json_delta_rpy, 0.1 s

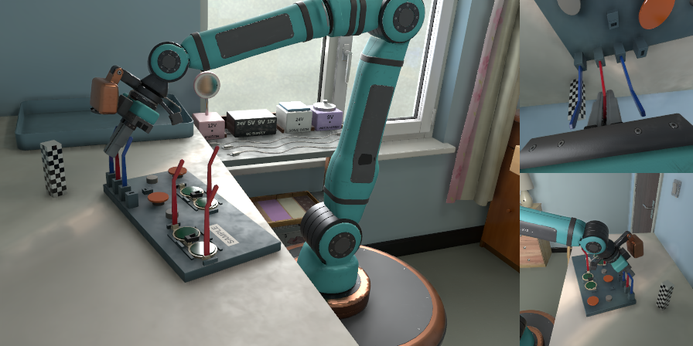R 625 102 122, 56 24 -79, -39 92 0, 4. Camera 545 1182 539, -21 -89 -40, -98 21 4

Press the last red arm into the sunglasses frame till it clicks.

{"arm": {"position": {"x": 0.3, "y": -0.6, "z": 6.9}, "grip": 0.00}}
